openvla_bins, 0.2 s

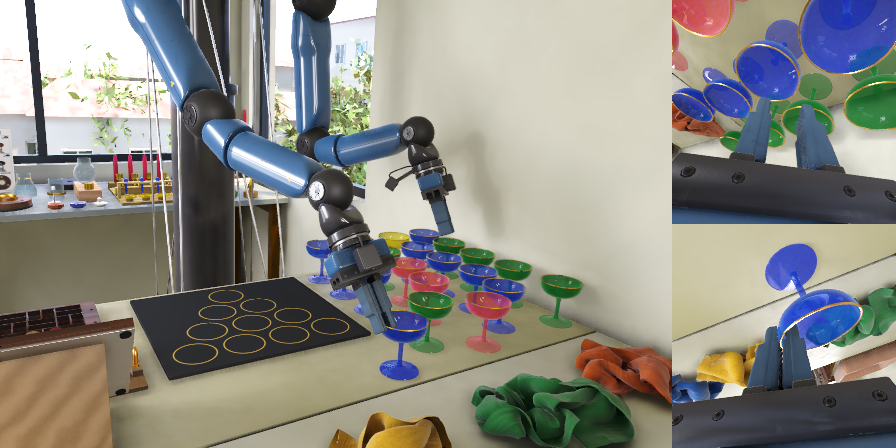R 71 150 798, 36 90 -24, 89 -25 39, 7. L 243 11 1169, 28 96 -6, 30 -3 95, 28. Base. Camera 1070, 4 -97 -24

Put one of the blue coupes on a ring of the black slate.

124 118 126 128 128 128 0 128 128 128 128 128 128 77 128 128 128
